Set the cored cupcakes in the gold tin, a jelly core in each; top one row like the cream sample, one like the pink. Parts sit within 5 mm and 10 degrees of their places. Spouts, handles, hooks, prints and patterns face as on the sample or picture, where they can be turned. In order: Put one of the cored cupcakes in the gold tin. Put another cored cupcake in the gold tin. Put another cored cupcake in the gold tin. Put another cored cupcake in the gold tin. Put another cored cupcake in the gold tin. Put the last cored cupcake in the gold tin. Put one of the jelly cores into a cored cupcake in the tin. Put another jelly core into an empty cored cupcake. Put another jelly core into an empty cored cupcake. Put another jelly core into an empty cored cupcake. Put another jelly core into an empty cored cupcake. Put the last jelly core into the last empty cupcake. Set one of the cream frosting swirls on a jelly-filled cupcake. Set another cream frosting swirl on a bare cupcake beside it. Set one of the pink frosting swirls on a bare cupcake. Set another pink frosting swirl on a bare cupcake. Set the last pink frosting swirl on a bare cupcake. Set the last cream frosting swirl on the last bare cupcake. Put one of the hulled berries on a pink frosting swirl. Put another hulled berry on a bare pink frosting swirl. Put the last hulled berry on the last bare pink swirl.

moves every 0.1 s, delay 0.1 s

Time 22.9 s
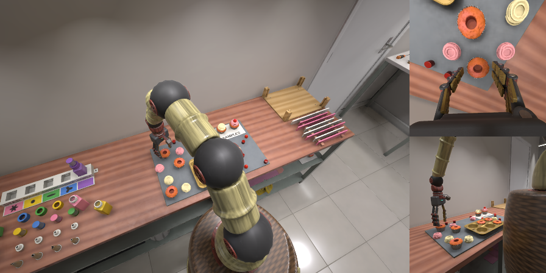C554 R439740398501600500436500423076e477589342

hold
hold
hold
hold
R502499500
R502499501
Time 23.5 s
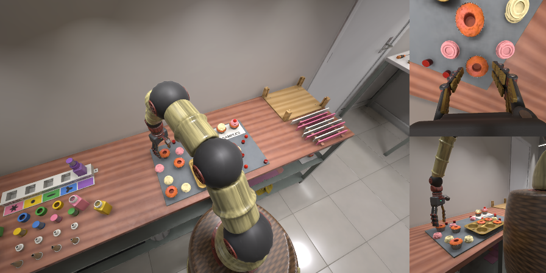C554 R438740398500600500436500423076e477590342

R502499500
hold
hold
R502503499
R502508499
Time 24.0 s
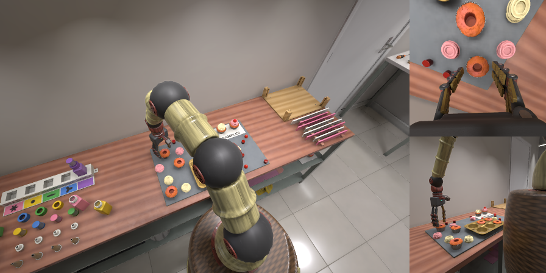C554 R438740398500600500436500423076e477590342

R502510500
R501508500
R502506499
R502503499
R501500499
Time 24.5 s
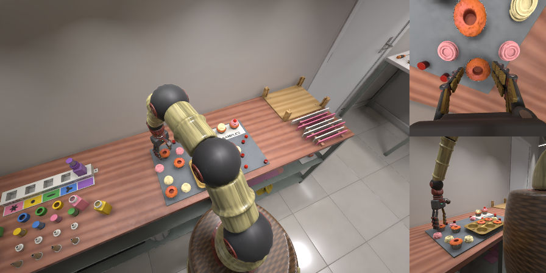C554 R439745398500600500436500423076e476593344

hold
R501498499500500500483
hold
hold
hold
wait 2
